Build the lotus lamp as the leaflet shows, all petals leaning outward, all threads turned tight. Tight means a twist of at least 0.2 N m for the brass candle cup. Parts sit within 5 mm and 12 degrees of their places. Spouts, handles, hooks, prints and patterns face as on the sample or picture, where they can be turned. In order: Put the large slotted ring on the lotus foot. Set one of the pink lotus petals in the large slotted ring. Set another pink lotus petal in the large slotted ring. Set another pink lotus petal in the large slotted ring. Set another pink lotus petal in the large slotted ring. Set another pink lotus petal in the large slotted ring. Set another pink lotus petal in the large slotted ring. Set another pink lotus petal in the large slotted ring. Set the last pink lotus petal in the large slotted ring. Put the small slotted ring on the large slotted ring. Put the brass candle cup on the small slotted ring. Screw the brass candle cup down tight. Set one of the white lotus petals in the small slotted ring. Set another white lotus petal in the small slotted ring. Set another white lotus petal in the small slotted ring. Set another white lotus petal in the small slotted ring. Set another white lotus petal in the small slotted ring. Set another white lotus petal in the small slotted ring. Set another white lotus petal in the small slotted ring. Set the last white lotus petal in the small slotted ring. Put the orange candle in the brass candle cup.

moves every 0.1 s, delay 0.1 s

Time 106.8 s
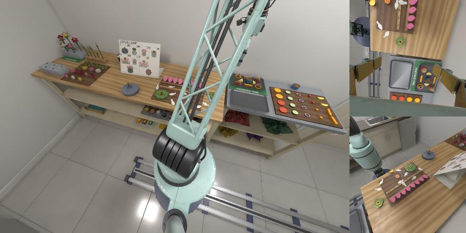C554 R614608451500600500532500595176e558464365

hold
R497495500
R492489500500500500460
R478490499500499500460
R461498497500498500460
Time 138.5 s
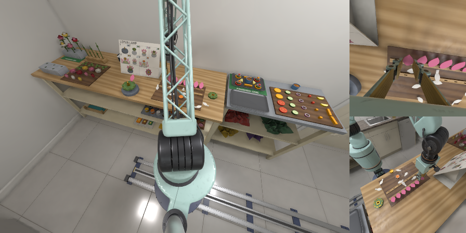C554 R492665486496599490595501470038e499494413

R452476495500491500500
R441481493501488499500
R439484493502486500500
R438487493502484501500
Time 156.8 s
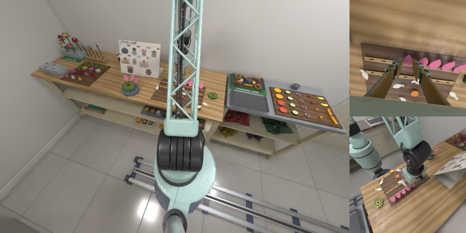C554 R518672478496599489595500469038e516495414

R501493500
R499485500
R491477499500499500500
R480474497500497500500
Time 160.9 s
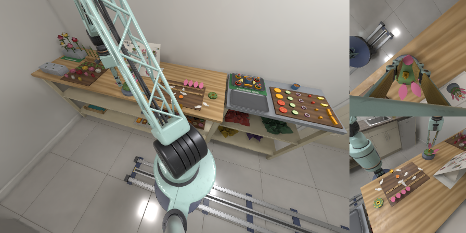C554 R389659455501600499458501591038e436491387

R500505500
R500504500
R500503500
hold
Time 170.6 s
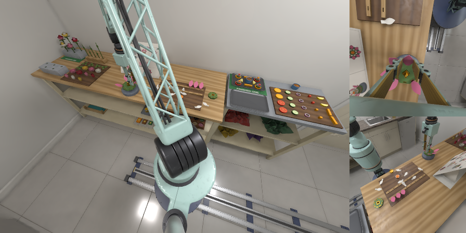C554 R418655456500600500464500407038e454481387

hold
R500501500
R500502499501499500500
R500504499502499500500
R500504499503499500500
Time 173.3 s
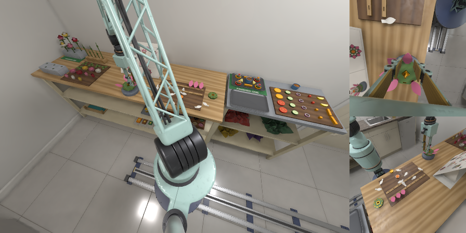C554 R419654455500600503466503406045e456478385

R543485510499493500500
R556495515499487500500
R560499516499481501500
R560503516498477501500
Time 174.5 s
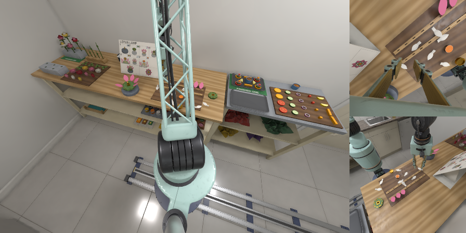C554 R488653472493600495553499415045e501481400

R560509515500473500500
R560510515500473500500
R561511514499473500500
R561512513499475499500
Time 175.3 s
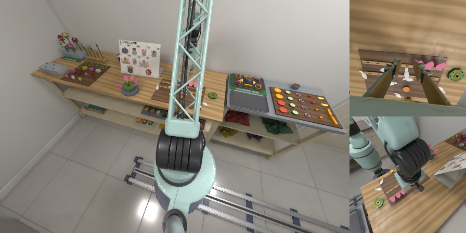C554 R538663482494599488594501467045e530495411

R513512490
R502507492
R499503496
hold
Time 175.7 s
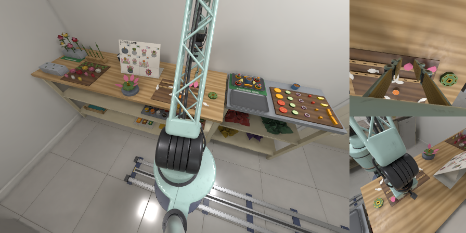C554 R544667478495599489595501469045e532495411

hold
hold
hold
hold
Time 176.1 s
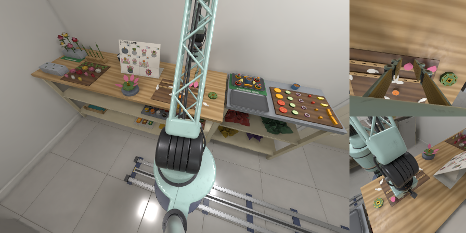C554 R544667478496599489595500469045e532495411

R498503494
R496506488
R495509484501500500500
R496509484
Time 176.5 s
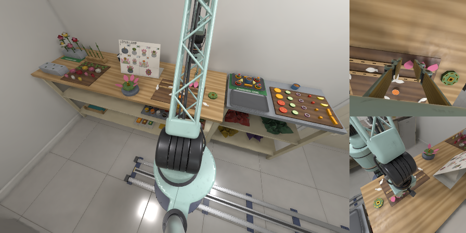C554 R542669474497599489595500469045e531494410

R496509486
R497506490
R499502495
R500501498500500500460
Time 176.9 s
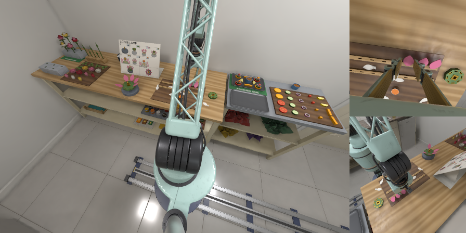C554 R541672470496599490595500469045e531493410

R501500500500500500460
R501500500500500500460
R501500500500500500460
hold
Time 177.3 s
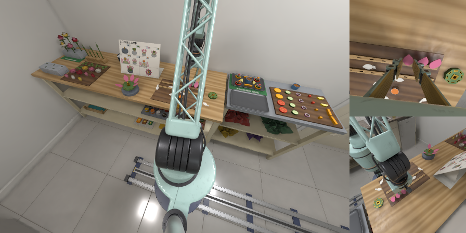C554 R541672470496599490595500469038e531493410

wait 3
R501499501
R501493501
R500484501
R492474499
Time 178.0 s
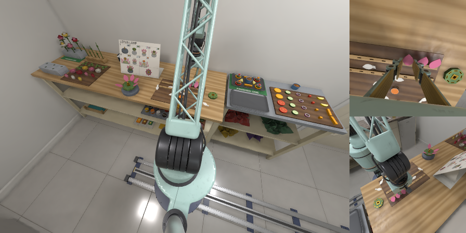C554 R542670470496599490595500469038e531491408

R482468497500497500500
R466467495499490500500
R452469493499481501500
R442474490499470501500
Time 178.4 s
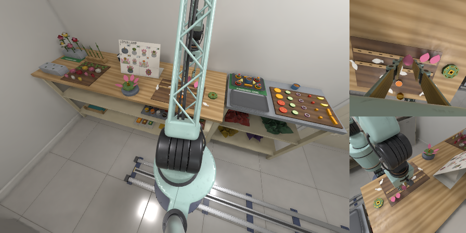C554 R532657469497599490598500478038e521482400

R438478488500460502500
R437483489500455503500
R436485489499453504500
R434488489499452504500
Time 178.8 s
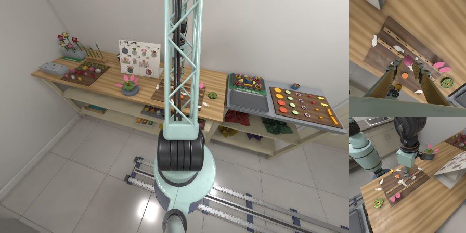C554 R506648464502600491593501536038e503475394

R434490488499452504500
R434492488500452504500
R434492488500452505500
R434495488499452505500
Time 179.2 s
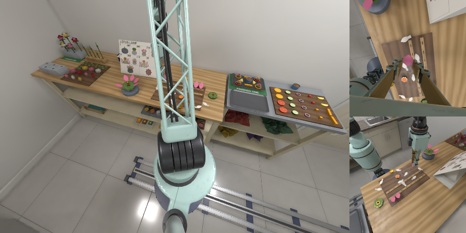C554 R478644460505600493547504588038e487471387

R434496488499452505500
R434498488500452504500
R434498488500452505500
R433500488500451505500
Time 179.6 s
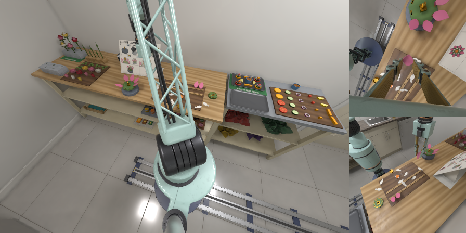C554 R450642455506600496478505597038e471471382

R433502488500452505500
R433504488500453505500
R434506489500456505500
R436511489500465504500
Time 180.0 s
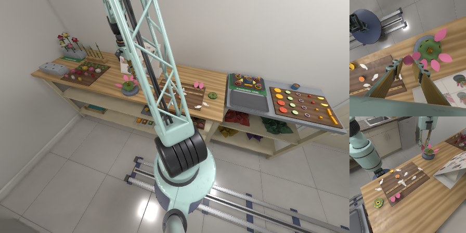C554 R419643449503600499416503554038e456473379

R440515490500476504500
R454520492500487503500
R469524495500494503500
R485523498
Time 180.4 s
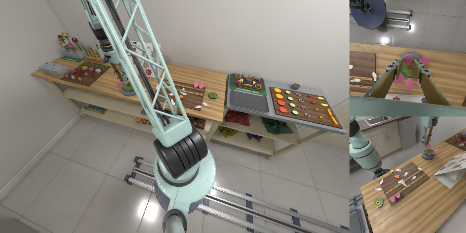C554 R400649446502600500405502533038e444480380

R495518500
R500510501
hold
hold
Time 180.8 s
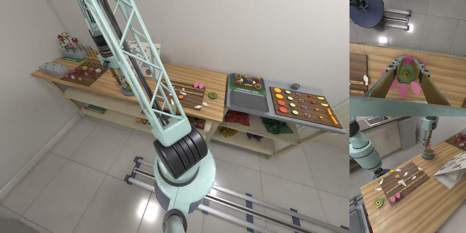C554 R398655446500600500405500532038e442483382

hold
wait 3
R500501500499500499500
R500502500498500498500
R500504501497500497500
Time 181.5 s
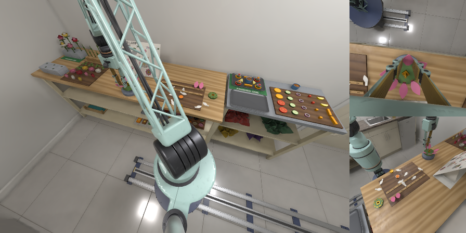C554 R398656446501600499405501532038e442483383

R500505501
R500505501499500499500
R501505500
R500505500
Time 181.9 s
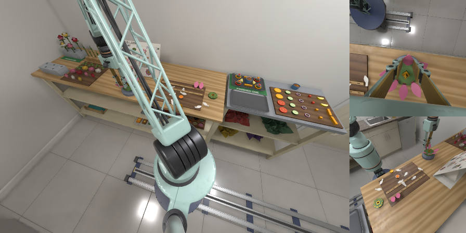C554 R398658446503600496405504532038e440486384

R500506500
R500505500
R500505500
hold
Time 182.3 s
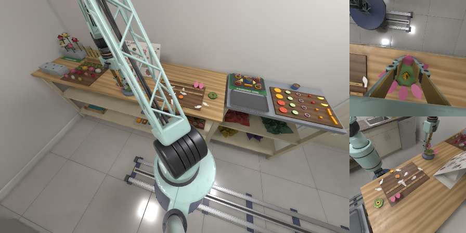C554 R398660446503600496405504532038e440487385

R500501500
R500500500
hold
hold
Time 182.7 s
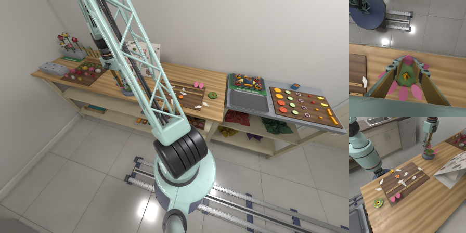C554 R398660446503600496405504532038e440487385

hold
R500501500500500500510
R500501500500500500507
hold
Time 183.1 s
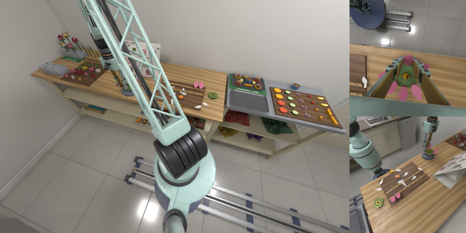C554 R398660446503600496405504532039e440487386

R500500500
hold
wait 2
R500494500
R500486500
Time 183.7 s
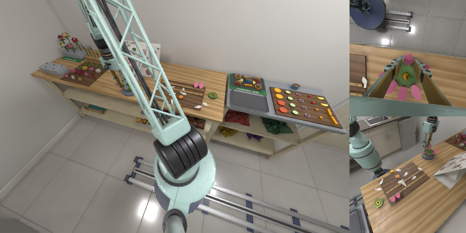C554 R398660446503600496405504532045e440487385

R504477502
R511474504500501499500
R528477508500505499500
R546485511499509499500
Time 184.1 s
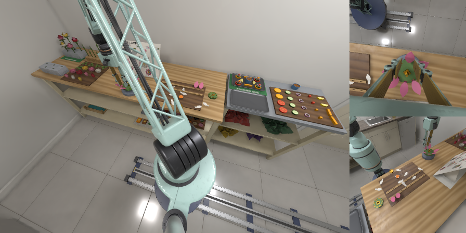C554 R401651448504600497406504533045e445481382

R558494514499518499500
R561499516499527498500
R562502515500535496500
R563504516500541495500
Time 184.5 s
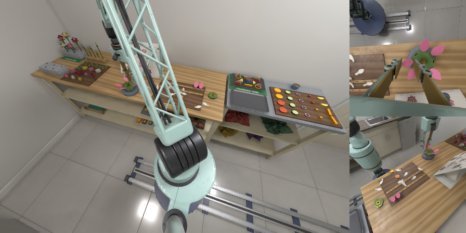C554 R425648453503600495420505560045e460478386

R563504515499544495500
R563505516499544495500
R563506516500543495500
R563506515500543495500
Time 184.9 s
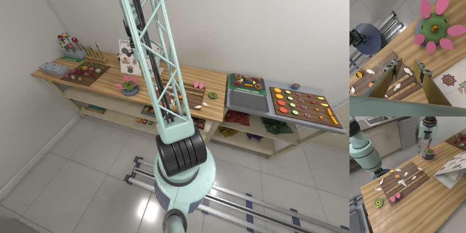C554 R451650459504600491472510595045e475478393

R563506515500543495500
R563507515500544494500
R563508515500544494500
R562508515500543495500
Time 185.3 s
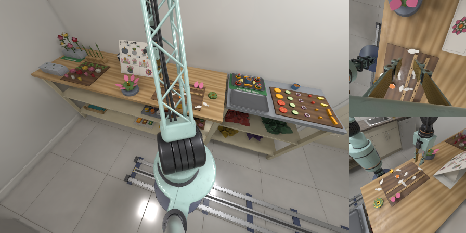C554 R478653465502599488534510593045e491481399

R563508514500543495500
R563507514500543495500
R563508514500543495500
R563509514500543495500
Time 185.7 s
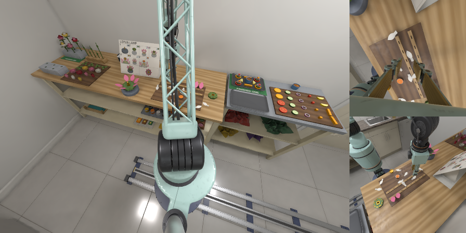C554 R504656471499599486583508555045e508485404

R563509513501543494500
R562509512501541494500
R563510511501536495500
R562510510500530496500
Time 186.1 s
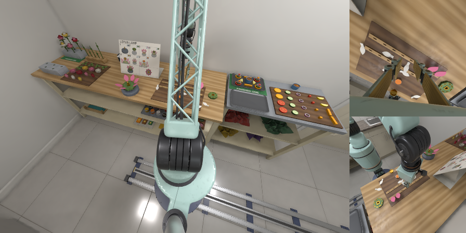C554 R530659476496599487600503496045e525489407

R557512505500521497500
R549514501501512498500
R533513496
R517512492501501498500
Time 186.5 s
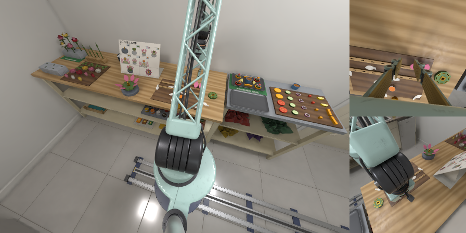C554 R553664477494599488595502469045e539494409

R505508492
R500503496
hold
R499500500500499499500
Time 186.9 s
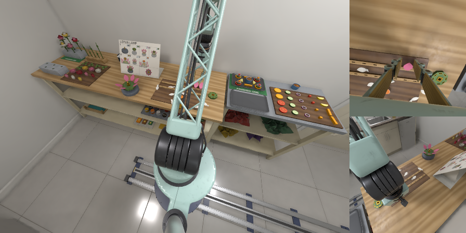C554 R556667474495599489595501469045e539494409

hold
hold
hold
R498503494
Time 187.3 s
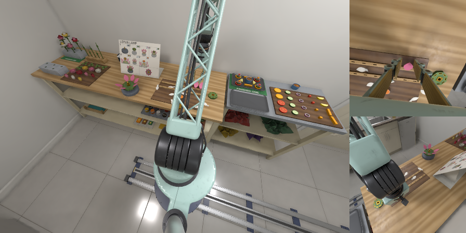C554 R556667474496599489595500469045e539494409

R496507488
R495509484501500499500
R496509483
R496508486501500500500
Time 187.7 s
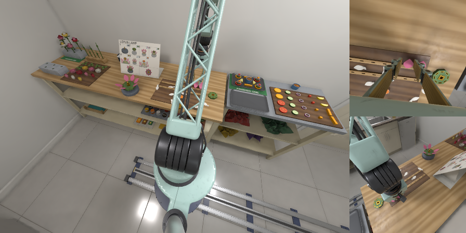C554 R554670469497599489595499469045e538493408

R498506491
R499502495
R500500499500500500460
R501500500499500500460
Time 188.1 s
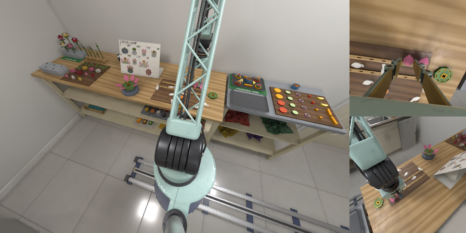C554 R553672466497599490595500469045e538492407

R501500499499500500460
hold
R500501500500500500490
R500501500500500500490
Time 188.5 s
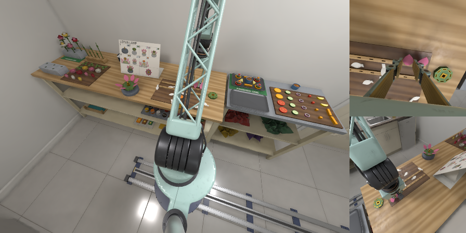C554 R553672466497599490595500469038e539492407

R500501500500500500490
hold
R500499500
R501493500
R499485500
R490476501
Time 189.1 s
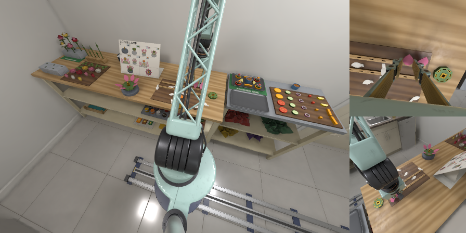C554 R554670466497599490595500469038e538490406

R478471501500499500500
R461472500500496500500
R446475500500492500500
R437480500500487500500
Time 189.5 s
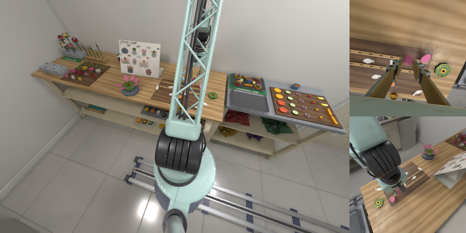C554 R542659466497600491596500473038e527482400

R434484500500483501500
R434488500500481503500
R433489499500479503500
R434491499501479503500
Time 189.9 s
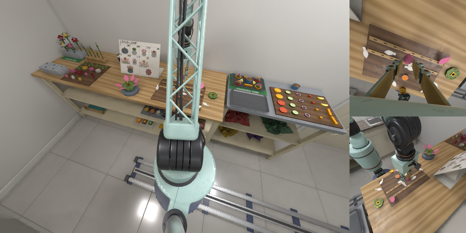C554 R511651467500600491600500502038e509478397

R432492500501479503500
R432493500501478503500
R432494500501478503500
R433495499501479503500
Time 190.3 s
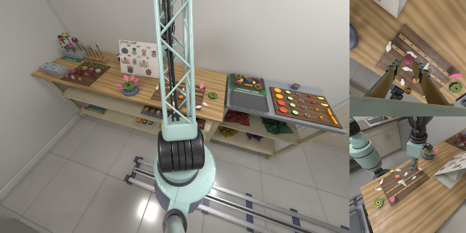C554 R486649467502600493596500529038e492476394

R433495499502479503500
R432496500502479503500
R432496500501478503500
R432498500501478503500
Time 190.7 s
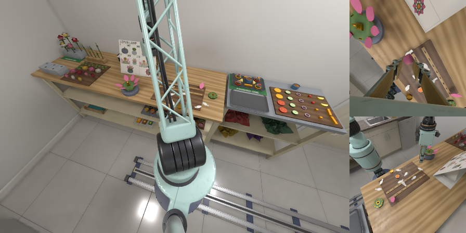C554 R457646467502600496582500557038e476477392

R432498500501479503500
R432498500502479503500
R432500500502479503500
R432501500502479503500
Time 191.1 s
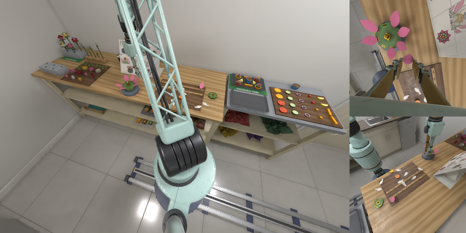C554 R429645466502600498560501580038e460481390

R432503500501481503500
R433505500501485502500
R437509500501490502500
R449515500501494503500
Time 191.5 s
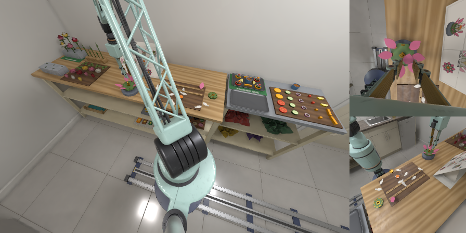C554 R401646466502600499539500592038e444488389

R465520501
R482520501
R494516501
R500510501
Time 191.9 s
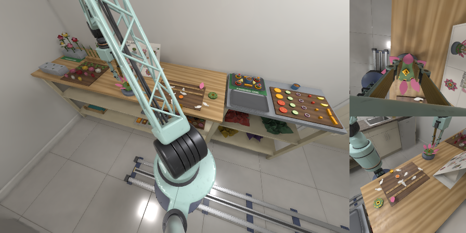C554 R388654466501600500535500594038e438494391

hold
R500500500500500500500
hold
hold
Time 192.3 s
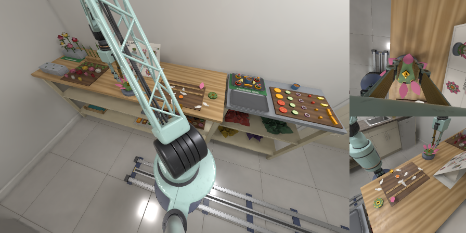C554 R388655466500600500535500594038e438494392

hold
hold
R501501500500500499500
R502502500500500498500
R503503500500500498500
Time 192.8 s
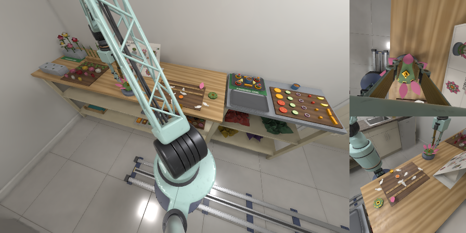C554 R388656466501600500535500594038e438495392

R503504500501500498500
R502505500
R500505499
R500505500
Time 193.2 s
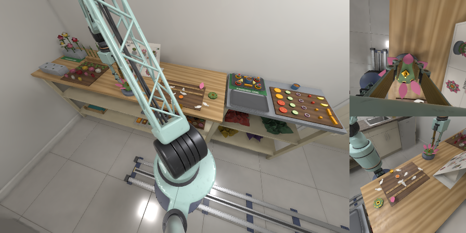C554 R389658466503600501535498594038e437496392

R500505500
R500505500
R500505500
hold
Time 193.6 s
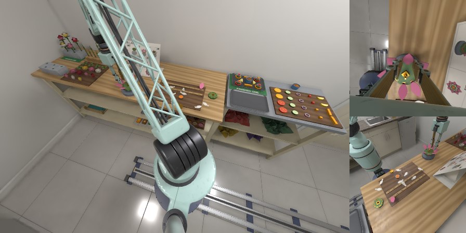C554 R389660466503600501535498594038e436497393

R500502500
hold
hold
hold
